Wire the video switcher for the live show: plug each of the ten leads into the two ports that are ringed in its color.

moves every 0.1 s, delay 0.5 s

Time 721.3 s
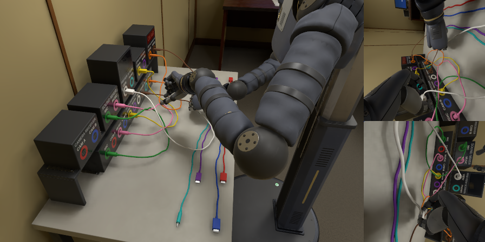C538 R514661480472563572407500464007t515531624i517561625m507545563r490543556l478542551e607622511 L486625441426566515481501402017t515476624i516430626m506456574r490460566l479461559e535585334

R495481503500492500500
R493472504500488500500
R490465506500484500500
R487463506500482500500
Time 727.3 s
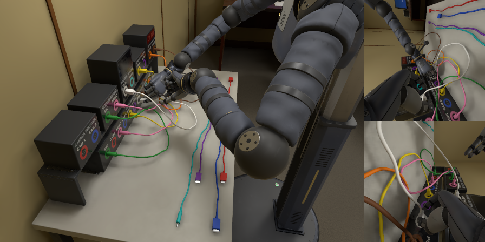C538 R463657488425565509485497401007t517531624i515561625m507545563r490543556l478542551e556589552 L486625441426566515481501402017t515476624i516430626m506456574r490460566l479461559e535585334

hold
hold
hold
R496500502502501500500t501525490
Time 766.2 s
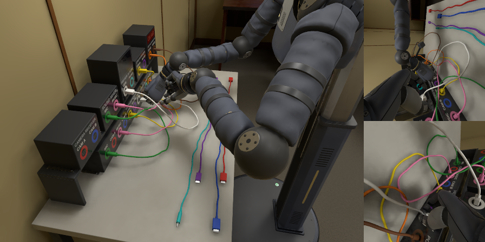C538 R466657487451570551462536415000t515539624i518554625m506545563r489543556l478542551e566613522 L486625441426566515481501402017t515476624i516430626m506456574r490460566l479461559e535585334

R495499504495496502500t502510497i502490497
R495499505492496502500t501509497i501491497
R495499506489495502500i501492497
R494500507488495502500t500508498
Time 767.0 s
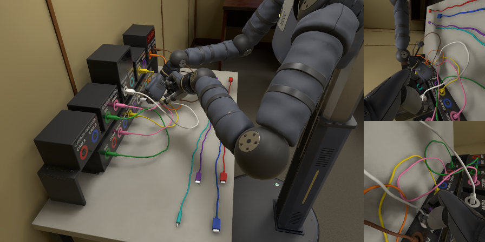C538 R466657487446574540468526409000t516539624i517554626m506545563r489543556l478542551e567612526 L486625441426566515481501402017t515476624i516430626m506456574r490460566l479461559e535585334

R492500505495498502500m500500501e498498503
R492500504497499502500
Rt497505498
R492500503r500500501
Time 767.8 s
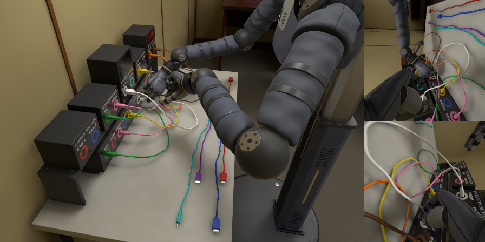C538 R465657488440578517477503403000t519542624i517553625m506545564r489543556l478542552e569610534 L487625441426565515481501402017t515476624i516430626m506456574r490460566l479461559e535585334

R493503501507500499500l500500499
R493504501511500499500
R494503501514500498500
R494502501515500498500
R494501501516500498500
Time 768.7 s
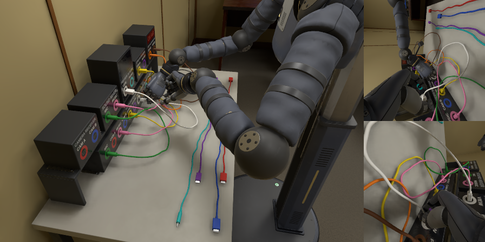C538 R465659488442577528478519404000t520543623i517552625m506545563r490543556l478542551e566610531 L486625441426566515481501402017t515476624i516430626m506456574r490460566l479461559e535585334

hold
R495499503501500500500t496506498i501491496
R494499502503500500500t496507498i501490496
R494500502506500500500
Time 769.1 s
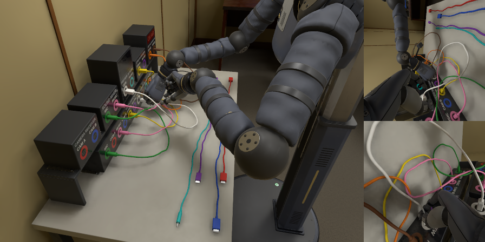C538 R465659488445572543479538410000t520544623i517552625m506545563r490543556l478542551e562609528 L486625441426566515481501402017t515476624i516430626m506456574r490460566l479461559e535585334

R493499503507501500500
R493498504507501499500t496506497
R492498504506500500500i501489496
R492499503
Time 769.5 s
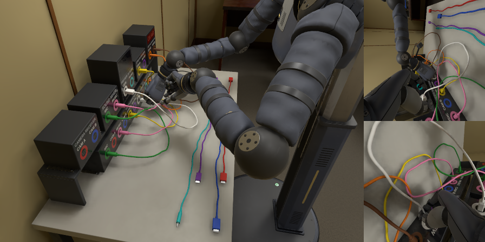C538 R465659488445572543479539410000t520544623i517552625m506545563r490543556l478542551e562609527 L486625441426566515481501402017t515476624i516430626m506456574r490460566l479461559e535585334

R491499504500500501500
R491498506498500501500
R491497507498500502500
R491497506
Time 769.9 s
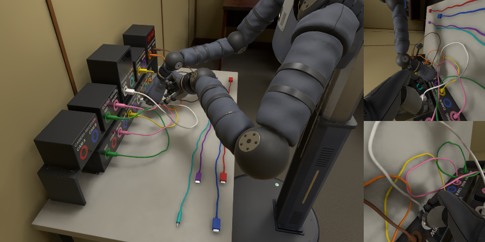C538 R465659488447569550480547414000t521545623i517553625m506545563r490543556l478542551e560609525 L486625441426566515481501402017t515476624i516430626m506456574r490460566l479461559e535585334

hold
hold
R491498504500502501500
R491497502500503501500
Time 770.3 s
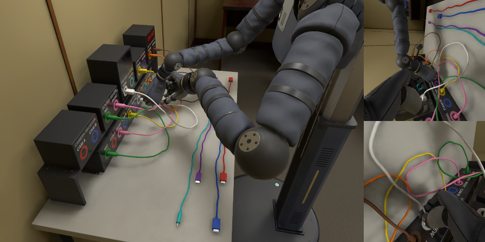C538 R465660488447568550481548414000t521546622i517552625m506545563r490543556l478542551e559609525 L486625441426566515481501402017t515476624i516430626m506456574r490460566l479461559e535585334

R491497501
R492498502501502502500
R493498505501500502500
R494497508500497501500
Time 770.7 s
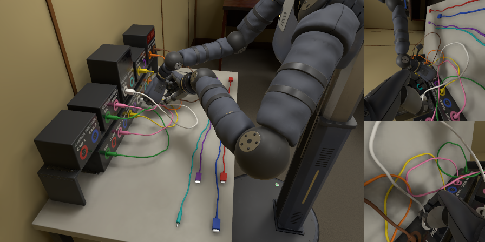C538 R465659488446569549480547414000t521546622i517552625m506545563r490543556l478542551e560609525 L486625441426565515481501402017t515476624i516430626m506456574r490460566l479461559e535585334

R494497511500496501500
R495499510500496501500t494505499
R499502505500497500500
hold
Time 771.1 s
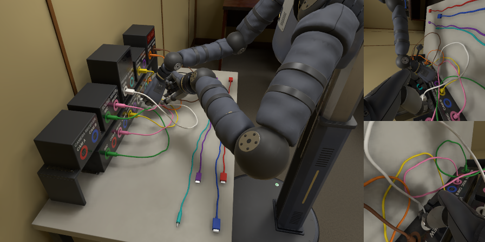C538 R464659487448569551478547414000t522546622i517552625m506545563r490543556l478542551e559609524 L486625441426566515481501402017t515476624i516430626m506456574r490460566l479461559e535585334

R500499498500501500500
R500499498
Rt495505498i502489496
Ri502490496
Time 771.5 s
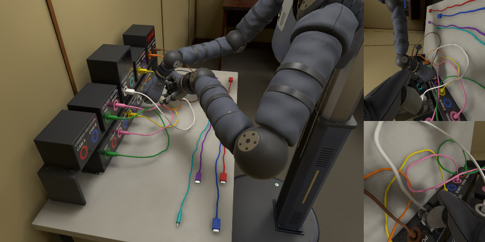C538 R463659490445568548481547413000t522545622i516553626m506545563r490543556l478542551e559608527 L486625441426566515481501402017t515476624i516430626m506456574r490460566l479461559e535585334

Rt495504499i502491497
Rt494500500i501494498
Rm500500501r500500501l501500501
Rm500499502r500499502l501499502
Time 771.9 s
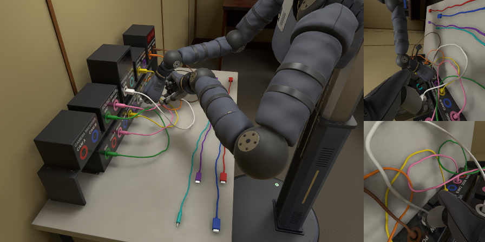C538 R463659490445568548481547413000t522545623i516553626m506545563r490543556l478542551e559608527 L486625441426566515481501402017t515476624i516430626m506456574r490460566l479461559e535585334

R502500500498500500500m500499503
R504500500495500501500
R506500500492499502500r500500501l500500501
R507500500489498502500m500500501
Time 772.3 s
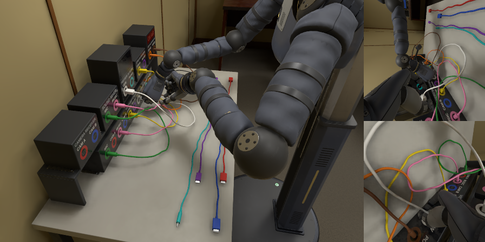C538 R463659490445568548481546413000t521545623i517554626m506545563r490543556l478542551e559608527 L486625441426566515481501402017t515476624i516430626m506456574r490460566l479461559e535585334

R508501500487497502500
R508501500486497503500
R508502500486498503500
R507501501487498502500
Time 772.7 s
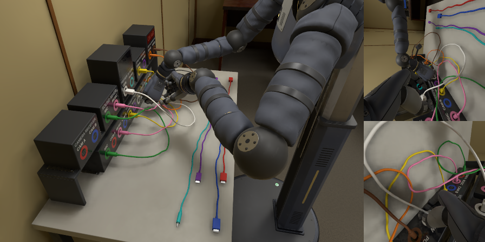C538 R463659490445569546481543412000t520544623i516554626m506544566r490542558l478541553e560608528 L486625441426566515481501402017t515476624i516430626m506456574r490460566l479461559e535585334

R506502501488497502500
R504501501489498502500
R503502501492499502500
R502501501495500501500
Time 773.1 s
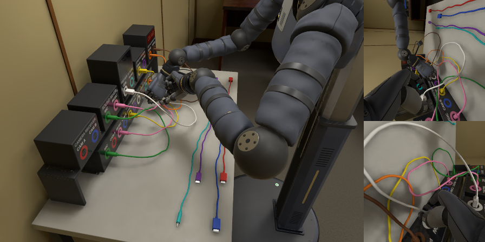C538 R467659489441574531483526405000t520544623i516554626m506544567r490542559l478541554e567609533 L486625441426566515481501402017t515476624i516430626m506456574r490460566l479461559e535585334

hold
hold
R501495499
R503489499
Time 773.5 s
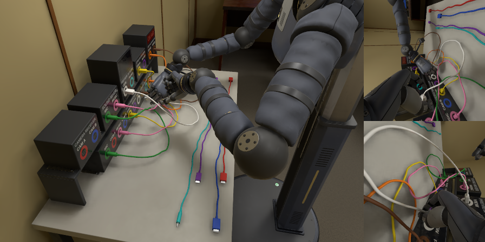C538 R469660489437576515486508401000t520544623i516554626m506544567r490542559l478541554e571608538 L486625441426566515481501402017t515476624i516430626m506456574r490460566l479461559e535585334

R507484499500503501500
R513483498500508501500
R519486497501513502500
R523492496502517503500t496502499
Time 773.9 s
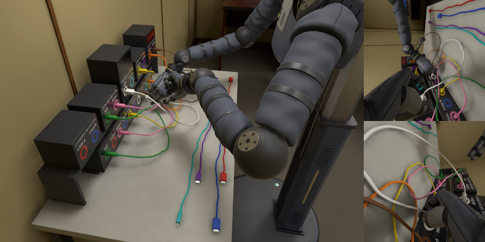C538 R469660489437577512486503401000t520544623i516554626m506544567r490542559l478541554e572608539 L486625441426566515481501402017t515476624i516430626m506456574r490460566l479461559e535585334

R523496495502519503500
R521499494502519503500t496504499i501492497m500500499
R521501494502519503500t496505499i501491497r500500499l501500499e537519451
R523503493502519503500t497506498i502490496m500501498r500501498e537515447
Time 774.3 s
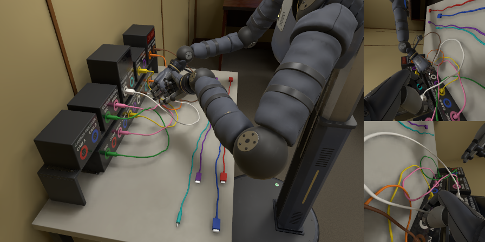C538 R472654489437576515480503402000t520544623i516554626m506544567r490542559l478541554e576609540 L486625441426566515481501402017t515476624i516430626m506456574r490460566l479461559e535585334

R524504493503519502500t497507497i502489496m500501498l500501498e532509454
R523504493503519502500t496508497i502487496m500501498r500501498e526504464
R523505492503520503500i502487495m500500498e523502469
R523506492502520503500e520500472
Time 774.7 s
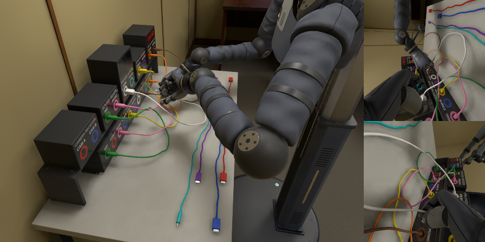C538 R482652487440573533455504411000t520544623i516554626m506544567r490542559l478541554e591618528 L486625441426566515481501402017t515476624i516430626m506456574r490460566l479461559e535585334

R523508491502519503500r500500499e517499476
R523509491503519503500e512498481
R523510491503519503500t497509497e506499485
R521511492502518503500e500500490
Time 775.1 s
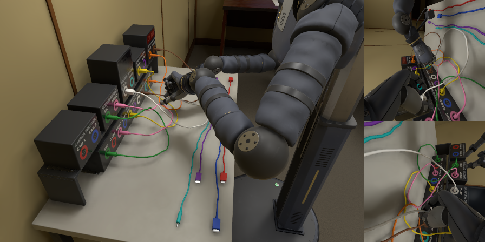C538 R492653485450570551432504427000t520545623i516554626m506545564r490543557l478541552e605622509 L486625441426566515481501402017t515476624i516430626m506456574r490460566l479461559e535585334

R517514494502516502500e496501494
R513517496501513502500e493501496
R508517497501509501500e494500497
R504514498501505501500
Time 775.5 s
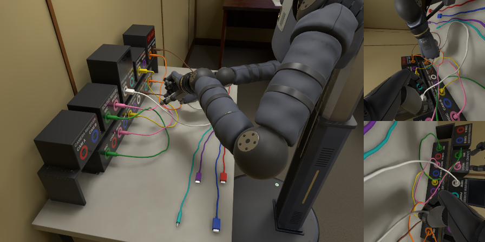C538 R503657482464566565414503449000t519544624i516553626m506545563r490543556l478542551e612622499 L486625441426566515481501402017t515476624i516430626m506456574r490460566l479461559e535585334

hold
R501502500t496505498i501490497
Rt496502499i501493498m500500501r500500501
Rm500500502r500499502l501499501
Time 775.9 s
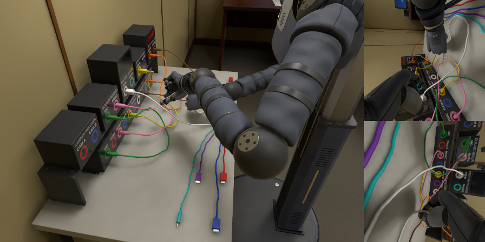C538 R511662480478563574404500471000t520545624i516554626m506545563r490543556l478542551e611622496 L486625441426566515481501402017t515476624i516430626m506456574r490460566l479461559e535585334

Rm500499503l501499502
Rr500499502
Rt497504498i501491497r500500501
Rt497506498i501490497m500501500
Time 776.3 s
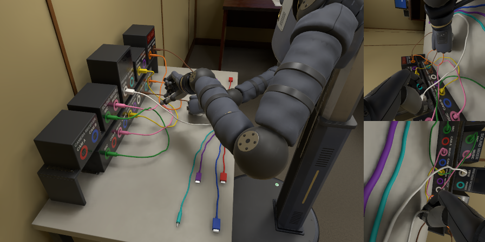C538 R512666479481563576403500475000t519545624i516554626m506545563r490543556l478542551e610622495 L486625441426566515481501402017t515476624i516430626m506456574r490460566l479461559e535585334

Rt497504498i501491497r500500499
Rt497505499
R500501500t497501499i501495498m500499501r500500501
R500502500t497491501i500506500m500498504r500500503l501499503
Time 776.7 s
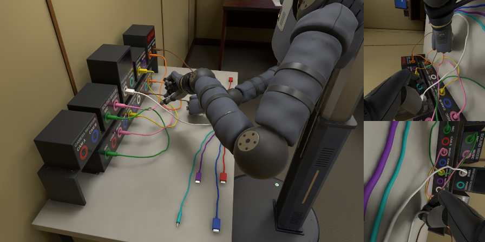C538 R512666479481563576403500475000t519544624i516554626m506544566r490542558l479541553e610622495 L486625441426566515481501402017t515476624i516430626m506456574r490460566l479461559e535585334

Rt497481501i499516500m500501505r500499504l500499503
R500501500t498480501i499518500m500500506
R500501500t499486499i499514499m500500505r500500502l500500502
Rt500494499i500506499r500500502
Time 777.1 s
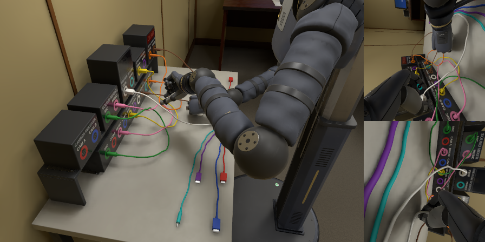C538 R512666479481563575403500475000t518543624i516553626m506545565r490542558l479541553e610622495 L486625441426566515481501402017t515476624i516430626m506456574r490460566l479461559e535585334

Ri500502500r500500502l500500502
Rr500500502l500500502
hold
Rr500499501
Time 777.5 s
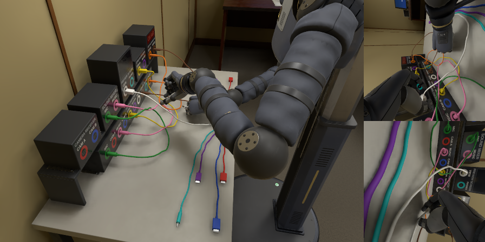C538 R512667479481563576403500475009t515531625i516563626m507544570r490541562l479540556e610622495 L486625441426566515481501402017t515476624i516430626m506456574r490460566l479461559e535585334

Rr500499501
hold
hold
R500500500500498500500i500498499
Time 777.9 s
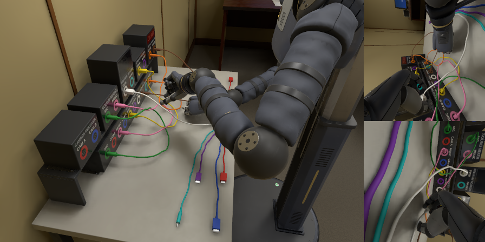C538 R512667479481563575403500475022t515521624i516573625m507544574r490541564l478539558e610622495 L486625441426566515481501402017t515476624i516430626m506456574r490460566l479461559e535585334

R500499501500496500500t500505500i500494499m500500499r500500499
R501498501499492500500t500501500i499498500m499500500r500500501
R502498501499488500500t500503500i500498500r499500500
R502497502500484500500t500499500i500501500m500500501r500500501
R501496502500482500500i500501500
R501495502500481500500
R501495502500481500500
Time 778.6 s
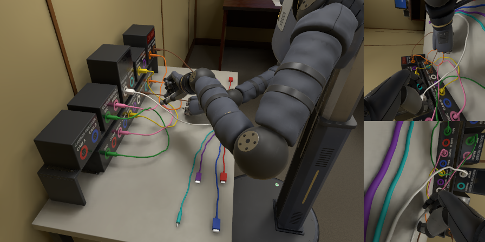C538 R512667480478563575404500473020t515522624i516571625m507544574r490540566l478540559e610622496 L486625441426566515481501402017t515476624i516430626m506456574r490460566l479461559e535585334

R500494503500481500500
R500494503500481500500
R499493503500481500500
R499493503500481500500
